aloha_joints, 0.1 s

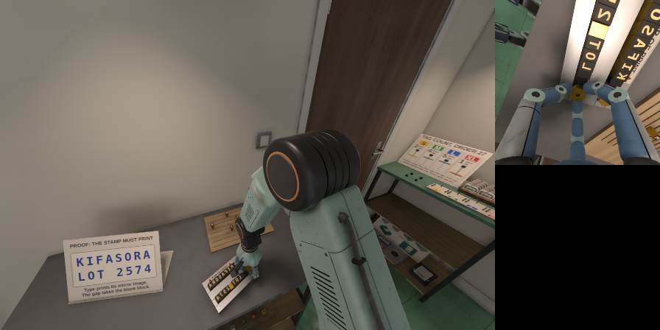R joints -7 26 127 -1 22 2, 372 49 38, 0 0 -100, 99 10 0, 20, tips 0 -18 146, 16 9 147, -15 8 147. Torso joints 301. Base. Camera 54 178 726, 80 -31 -52, -36 -93 0
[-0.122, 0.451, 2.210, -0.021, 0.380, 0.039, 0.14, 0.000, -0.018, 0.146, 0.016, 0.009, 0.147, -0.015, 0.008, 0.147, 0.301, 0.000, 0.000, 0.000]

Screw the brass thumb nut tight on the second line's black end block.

[-0.126, 0.452, 2.207, -0.036, 0.385, 0.511, 0.03, 0.000, -0.007, 0.141, 0.000, 0.001, 0.139, -0.001, -0.001, 0.139, 0.301, 0.000, 0.000, 0.000]
